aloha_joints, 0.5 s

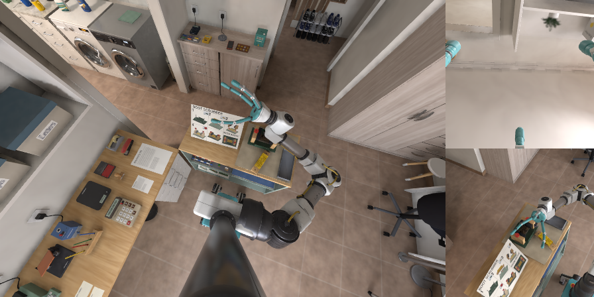R joints 65 38 -64 123 7 21 11, 389 142 736, -16 90 41, -89 -31 33, 175, tips 0 -96 200, 83 48 200, -83 48 200. Torso joints 506. Base. Camera 29 12 1185, 34 13 -93, 34 -94 0
[1.134, 0.662, -1.114, 2.145, 0.118, 0.367, 0.189, 1.00, 0.000, -0.096, 0.200, 0.083, 0.048, 0.200, -0.083, 0.048, 0.200, 0.506, 0.000, 0.000, 0.000]

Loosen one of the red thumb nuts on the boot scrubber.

[1.016, 0.894, -1.170, 2.194, 0.763, -0.126, 1.018, 1.00, 0.000, -0.096, 0.200, 0.083, 0.048, 0.200, -0.083, 0.048, 0.200, 0.507, 0.000, 0.000, 0.000]
